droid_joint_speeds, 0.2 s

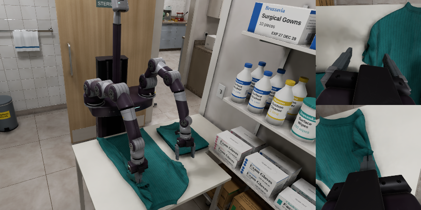R joints -8 70 -10 85 2 26 7, 576 -111 900, 14 3 -99, 0 -100 -3, 3. L joints 7 29 58 61 27 14 -45, 542 222 910, 33 -7 -94, -22 -98 0, 94. Torso joints 799. Base. Camera 1285 -513 1815, -73 48 -48, 50 86 10

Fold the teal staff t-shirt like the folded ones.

[0.14, 0.03, 0.03, -0.01, 0.31, -0.04, -0.51, 1.00, 0.00, 0.00, 0.00, 0.00, 0.00, 0.00, 0.00, 0.00, 0.000, 0.000, 0.000, 0.00]
